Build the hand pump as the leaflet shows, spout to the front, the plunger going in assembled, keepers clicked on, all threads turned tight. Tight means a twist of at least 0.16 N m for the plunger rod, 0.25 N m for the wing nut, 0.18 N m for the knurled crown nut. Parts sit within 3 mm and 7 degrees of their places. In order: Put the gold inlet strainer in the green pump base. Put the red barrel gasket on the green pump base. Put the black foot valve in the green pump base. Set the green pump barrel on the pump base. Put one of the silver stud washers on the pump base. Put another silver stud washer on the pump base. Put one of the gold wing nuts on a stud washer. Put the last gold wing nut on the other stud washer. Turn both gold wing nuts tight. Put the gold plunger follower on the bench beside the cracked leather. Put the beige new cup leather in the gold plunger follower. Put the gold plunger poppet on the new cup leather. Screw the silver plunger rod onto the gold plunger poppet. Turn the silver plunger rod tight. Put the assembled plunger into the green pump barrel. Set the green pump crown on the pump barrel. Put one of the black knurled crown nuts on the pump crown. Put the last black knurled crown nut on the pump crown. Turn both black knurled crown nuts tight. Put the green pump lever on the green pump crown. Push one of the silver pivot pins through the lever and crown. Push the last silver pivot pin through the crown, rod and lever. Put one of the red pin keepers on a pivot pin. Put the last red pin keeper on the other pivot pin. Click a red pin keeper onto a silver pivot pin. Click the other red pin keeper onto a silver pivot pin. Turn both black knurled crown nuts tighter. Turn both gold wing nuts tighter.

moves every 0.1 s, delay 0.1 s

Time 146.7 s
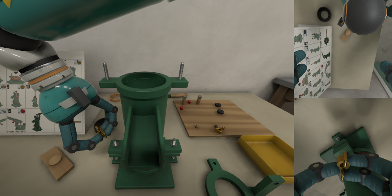C530 R475553293534594503544481588007t500487630i512515630m488507630e525476282 L436483299500600500501500400114t500567646i512435647m488435647e378444254 E500530

Rm500499500
hold
hold
R502499501497500499500
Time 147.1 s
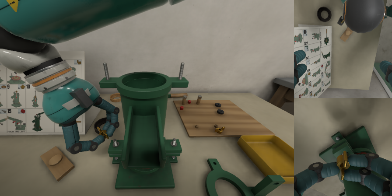C530 R475553293534594503544481588007t500487630i512515630m488507631e526477282 L436483299500600500502500400114t500567646i512435647m488435647e378444254 E500530

R505499501494501498500
R506499501493501497500
R507500501493500497500
R507502501494500498500
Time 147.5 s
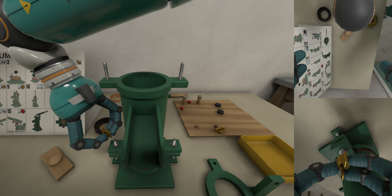C530 R478553293538593495544487589007t500487630i512515630m488507631e526477282 L436483299500600500502500400114t500567646i512435647m488435647e378444254 E500530

R507503501496501498500
R505502500
hold
hold
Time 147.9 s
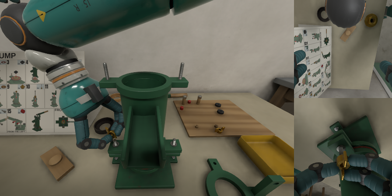C530 R480554293539591490544491589007t500487630i512515630m488507631e526479282 L436483299500600500501500400114t500567646i512435647m488435647e378444254 E500530

hold
R500501500
R500502500
R501503500
R501503500
R500503500
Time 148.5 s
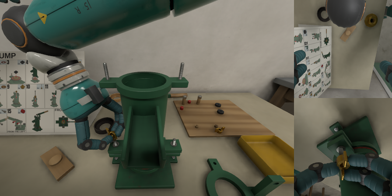C530 R480554293539591490544491589007t500487630i512515630m488507631e526479282 L436483299500600500502500400114t500567646i512435647m488435647e378444254 E500530

hold
R500503500
R500503500
R500503500
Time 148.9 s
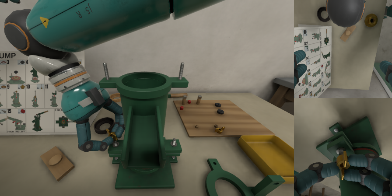C530 R480556293539591490544491589007t500487630i512515630m488507631e526480282 L436483299500600500501500400114t500567646i512435647m488435647e378444254 E500530

R500503500
R500504499
Ri500492495
R500500500t500505498i500491495m500497499
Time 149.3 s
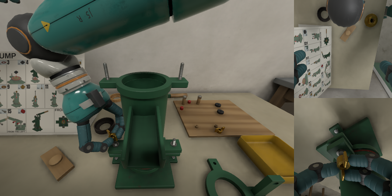C530 R480556293539591490544490589007t500487629i512515630m488507631e526480281 L436483299500600500502500400114t500567646i512435647m488435647e378444254 E500530

hold
Rt500506497
hold
hold
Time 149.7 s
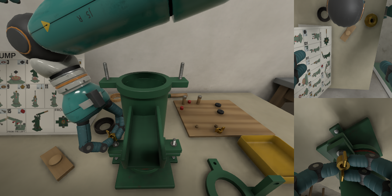C530 R480556293539591490544491589007t500487630i512515629m488506630e526480282 L436483299500600500502500400114t500567646i512435647m488435647e378444254 E500530

hold
Rt500504498i500494497m500499499
Rt500501500i500499500m500499500
Rt500499500i500501500m500501500
Rt500497500i500503500m500503500
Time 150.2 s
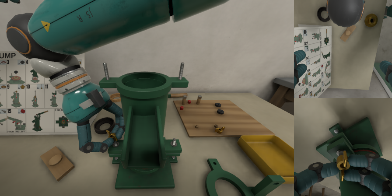C530 R480556293539591490544491589008t500486630i512515630m488507631e526480281 L436483299500600500502500400114t500567646i512435647m488435647e378444254 E500530

Rt500496500i500504500m500504500 L500500500
Rt500493500i500507500m500509500
Ri500507501m500511500
Ri500503501
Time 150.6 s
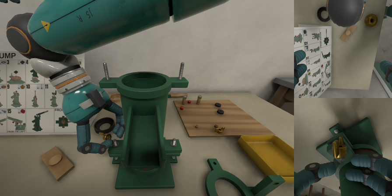C530 R480556293539591490544491589018t500481630i512520630m488512631e526480281 L436483299500600500502500400114t500567646i512435647m488435647e378444254 E500530

Rt500499500i500499501
hold
hold
hold
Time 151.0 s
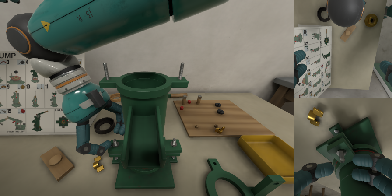C530 R480556293539591490544491589024t500479630i512521631m488520631e526480281 L436483299500600500502500400114t500567646i512435647m488435647e378444254 E500530

hold
R494495500t500495500i500505500m500505500
R486489500
R478487500
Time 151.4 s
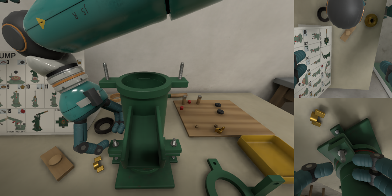C530 R478555293539591490544491589028t500477630i512522631m488522631e525480281 L436483299500600500502500400114t500567646i512435647m488435647e378444254 E500530

R474488500
R478491500m500501500
R484493501
R492497501
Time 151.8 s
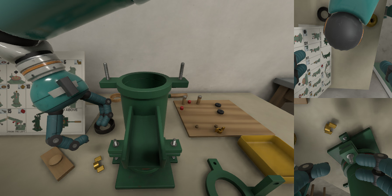C530 R469550293540591490545491589034t500474630i512525631m488525631e515478276 L436483299500600500501500400114t500567646i512435647m488435647e378444254 E500530

R498499500
hold
hold
hold
Rt500495506i500506506m500506506
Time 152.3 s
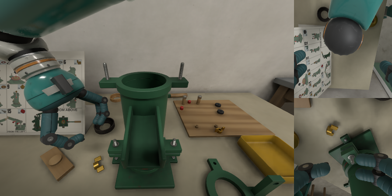C530 R467550293540591490544491589034t500474630i512525631m488525631e512478274 L436483299500600500501500400114t500567646i512435647m488435647e378444254 E500530

Rt500482513i500521514m500521514
Rt500462516i500538516m500538516
Rt500462511i500541510m500542510
Rt500468503
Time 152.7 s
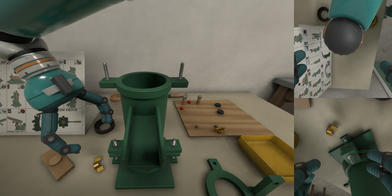C530 R467550293540591490544491589101t500441647i512560648m488559648e512478274 L436483299500600500502500400114t500567646i512435647m488435647e378444254 E500530

Ri500514499m500515499
hold
hold
B501500500
B508500503
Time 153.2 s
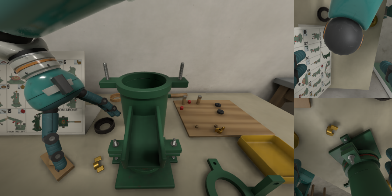C530 R468550293540591490544491589126t500425646i512573647m488574647e512478274 L436483299500600500502500400114t500567646i512435647m488435647e378444254 E500530

B519500506
B525501508
R500502504499500500500 B520501506
hold
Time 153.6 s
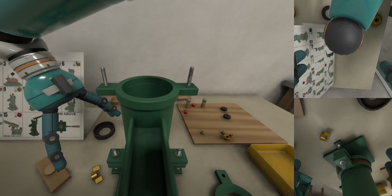C530 R468550293540591489544491589126t500425646i512573647m488574647e512478273 L436483299500600500502500400114t500567646i512435647m488435647e378444253 E500530

hold
hold
hold
hold
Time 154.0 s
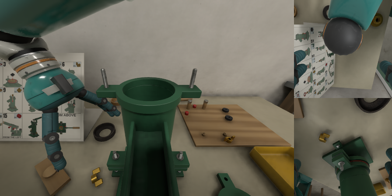C530 R467550293539591490544491589126t500425646i512573647m488574647e512478274 L436483299500600500502500400114t500567646i512435647m488435647e378444255 E500530

hold
hold
hold
hold
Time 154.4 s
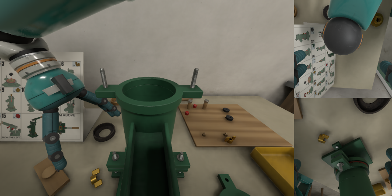C530 R467550293540591490544491589126t500425646i512573647m488574647e512478274 L436483299500600500501500400114t500567646i512435647m488435647e378444254 E500530

hold
R498491502501502500500t500508500i500493500m500492500 Lt500492500i500507500m500508500
R499480504502505501500t500512500i500488500m500488500 L501501499t500488500i500511500m500512500
R513472512505511502500t500511500i500489500m500489500 L503507497t500489500i500511500m500512500
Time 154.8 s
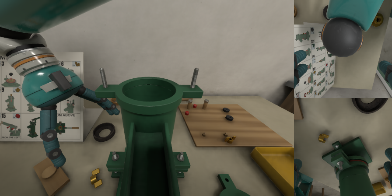C530 R467545294539592490548490587118t500432646i512567647m488567647e513475275 L436483299500600500502500400103t500560646i512440647m488441647e378444254 E500530

R528468520509519503500t500509499i500490499m500490499 L506516496500499499500t500493500i500511500m500512500
R538466525510524503500t500507500i500489500m500489500 L510525495501497499500t500495500i500511500m500512500
R542466526510525504500t500506500i500489500m500489500 L512533492501496499500t500496500i500511500m500512500
R543466526510526504500t500506500i500488500m500488500 L514539490501496498500t500494500i500512500m500512500
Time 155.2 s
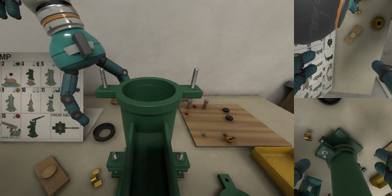C530 R480533303532594492570482569098t500441646i512556647m488556647e527467283 L439491297501600501505501400084t500553646i512452647m488453646e377447254 E500530

R543465525509527504500t500506500i500489500m500489500 L516543489501496497500t500492500i500512500m500512500
R544465521508528504500t500507500i500489500m500489500 L516546489501496497500t500491500i500512500m500510500
R546465516508528505500t500508500i500488500m500488500 L516546489501496498500t500491500i500505500m500505500e500516505
R548465510508528505500t500509500i500489500m500488500 L517545488501496498500t500491500i500505500m500504500
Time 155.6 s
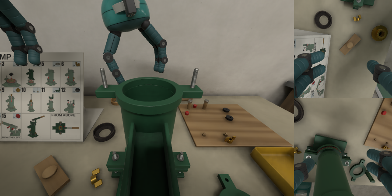C530 R499517313522597494593480531078t500448646i512543647m488543647e551457289 L446511292504600502511502401062t500545646i512465647m488466647e377454256 E500530

R549465505507528505500t500509500i500495500m500495500 L517545488501496498500t500489500
R550466499505528505500t500509500i500496500m500495500 L517546489501495497500t500493499i500508499m500507499
R550466494505528505500t500509500 L516546489501495497500t500498500i500501500m500501500
R550466491504528506500t500500499m500498500 L516545489501496498500t500494499i500504499m500504499
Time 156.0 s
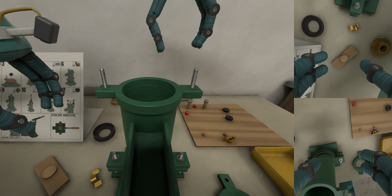C530 R521502314512599497598487487059t500458646i512535647m488535647e577448285 L454531287507600504518503402047t500534645i512470646m488470646e378464259 E500530

R548467490503528506500t500504499i500494499m500494499 L517544489501496498500t500498500i500498500m500498500
R546469490502526505500t500501500i500499500m500499500 L519545491501496498500e512530510
R541473491502522504500t500507499i500496499m500496499 L519544493501497498500
R531480494501517504500t500503500i500502500m500502500 L519538495
